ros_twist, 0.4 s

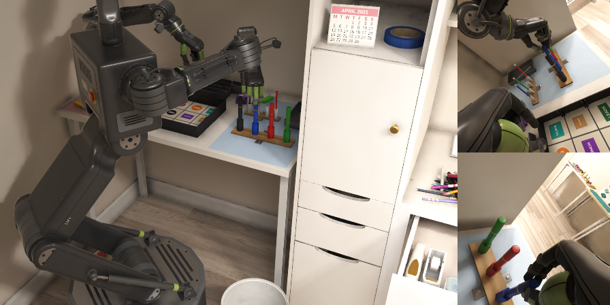R 491 -32 141, -1 0 -100, -35 -94 1, 5, tips 17 36 124, 23 57 126, 6 57 124, -10 41 57, -21 41 52. L 376 222 193, 0 -1 -100, -71 70 -1, 7, tips 15 -31 125, 15 -63 125, 6 -43 75, -10 -40 66, -22 -39 60. Base. Camera -402 -1419 1006, 41 73 -55, 87 -49 0

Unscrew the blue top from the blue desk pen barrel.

right_twist: {linear: {x: 0.003, y: 0.001, z: 0.001}, angular: {x: 0.02, y: 0.01, z: 2.22}}
right_gripper: {position: 0.000}
right_thumb: {thumb_x: -0.002, thumb_y: -0.002, thumb_z: 0.001}
right_index: {index_x: 0.000, index_y: 0.000, index_z: 0.000}
right_middle: {middle_x: -0.002, middle_y: 0.003, middle_z: 0.001}
right_ring: {ring_x: -0.002, ring_y: 0.002, ring_z: -0.001}
right_little: {little_x: 0.000, little_y: 0.000, little_z: 0.000}
left_twist: {linear: {x: 0.000, y: -0.001, z: 0.000}, angular: {x: 0.00, y: 0.00, z: 0.00}}
left_gripper: {position: 0.008}
left_thumb: {thumb_x: 0.000, thumb_y: 0.000, thumb_z: 0.000}
left_index: {index_x: 0.000, index_y: 0.000, index_z: 0.000}
left_middle: {middle_x: 0.000, middle_y: 0.000, middle_z: 0.000}
left_ring: {ring_x: 0.000, ring_y: 0.000, ring_z: 0.000}
left_little: {little_x: 0.000, little_y: 0.000, little_z: 0.000}
cmd_vel: {linear: {x: 0.000, y: 0.000}, angular: {z: 0.000}}
